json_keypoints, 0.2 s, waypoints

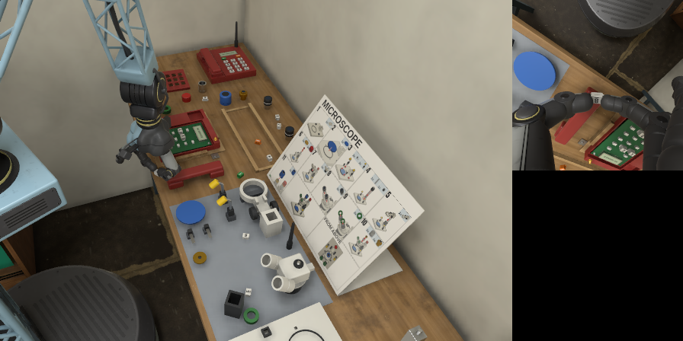R 423 -84 85, -1 1 -100, -17 98 1, 9, tips 0 -18 158, 30 111 168, 0 14 160, -30 110 168. Base. Camera 21 -802 933, 51 46 -72, 70 -71 5
{"arm": {"points": [423.2, -85.3, 205.0, 425.1, -98.5, 84.8, 420.0, -69.5, 85.2], "thumb": [0.0, -18.5, 158.1], "index": [30.3, 110.5, 167.8], "middle": [0.0, 14.3, 160.1], "ring": [-30.3, 110.3, 167.7]}, "base": [0.0, 0.0, 0.000]}

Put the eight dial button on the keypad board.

{"arm": {"points": [453.7, -43.2, 202.9, 454.1, -49.6, 82.7, 454.3, -29.6, 83.2], "thumb": [0.0, -17.2, 157.2], "index": [30.3, 111.0, 167.5], "middle": [0.0, 11.3, 159.2], "ring": [-30.3, 111.0, 167.4]}}
